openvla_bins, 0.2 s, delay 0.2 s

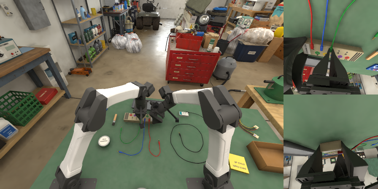R 81 160 791, -64 53 55, -10 65 -75, 60. L -7 152 760, 2 57 82, -100 -6 7, 7. Camera 654, 0 -76 -66

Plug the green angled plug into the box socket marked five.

128 128 128 128 128 128 186 128 125 126 128 128 128 7
